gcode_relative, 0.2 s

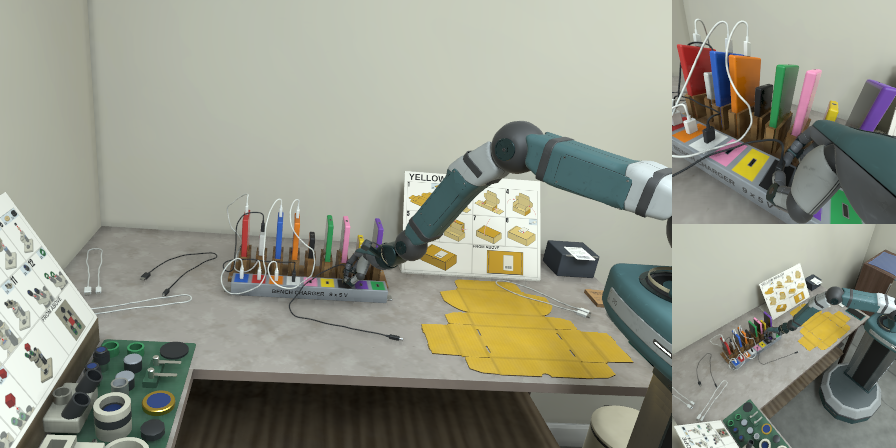R 526 -552 41, 53 0 -85, 7 -100 5, 4, tips 19 33 107, 19 59 108, 7 45 63. Base. Camera 697 738 707, -10 -93 -37, -99 6 10

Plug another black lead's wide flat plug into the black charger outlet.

G91 G1 X-0.6 Y-0.4 Z1.6 A0.0 B0.0 C0.0 S0.0
M100 (thumb) -1.3 -21.5 15.5
M100 (index) -4.3 19.5 15.5
